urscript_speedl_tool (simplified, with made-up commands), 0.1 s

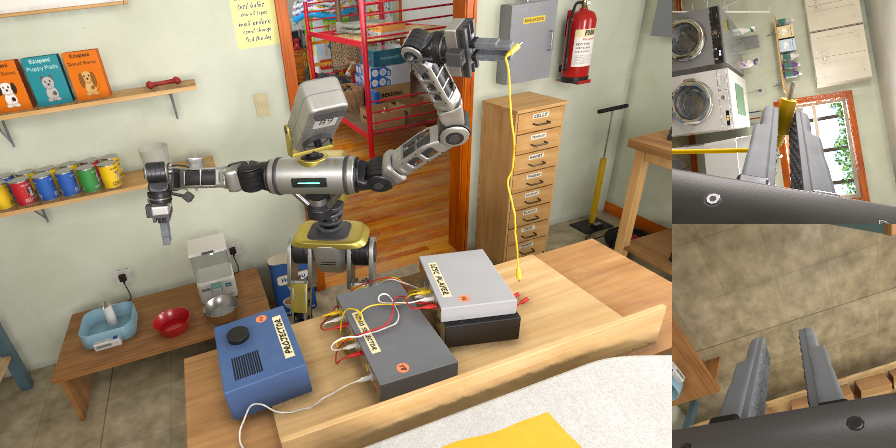R -584 630 1195, -8 99 -15, 27 -12 -96, 24. L 330 148 963, 76 4 -65, -23 -92 -32, 10. Base. Camera 897, -5 47 88, 99 10 0

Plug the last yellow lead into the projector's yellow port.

right: speedl(in_tool([0.000, 0.000, 0.000, 0.00, 0.00, 0.00]), a=5)
right: rq_move(199)
left: speedl(in_tool([0.000, 0.000, 0.000, 0.00, 0.00, 0.00]), a=5)
left: rq_move(254)
set_base([0.000, 0.000, 0.00])
